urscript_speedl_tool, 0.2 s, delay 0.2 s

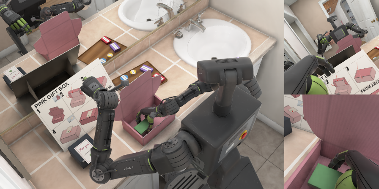R -72 1314 866, -30 92 -26, -69 -2 73, 51, tips 15 11 124, 24 76 125, 6 76 125, -10 42 56, -22 42 51. L -273 1015 868, -21 87 44, 60 47 -65, 50, tips 15 -15 124, 23 -79 125, 6 -79 125, -10 -40 66, -21 -39 60. Base. Camera 1356, -5 77 63, 100 6 0

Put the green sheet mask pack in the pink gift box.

speedl(in_tool([-0.016, 0.001, 0.037, 0.00, 0.00, 0.00]), a=5) # right
rq_move(161) # right
set_thumb([0.000, 0.000, 0.000]) # right
set_index([0.000, 0.000, 0.000]) # right
set_middle([0.000, 0.000, 0.000]) # right
set_ring([0.000, 0.000, 0.000]) # right
set_little([0.000, 0.000, 0.000]) # right
speedl(in_tool([0.000, 0.000, 0.000, 0.00, 0.00, 0.00]), a=5) # left
rq_move(122) # left
set_thumb([0.000, 0.000, 0.000]) # left
set_index([0.000, 0.000, 0.000]) # left
set_middle([0.000, 0.000, 0.000]) # left
set_ring([0.000, 0.000, 0.000]) # left
set_little([0.000, 0.000, 0.000]) # left
set_base([0.000, 0.000, 0.00])
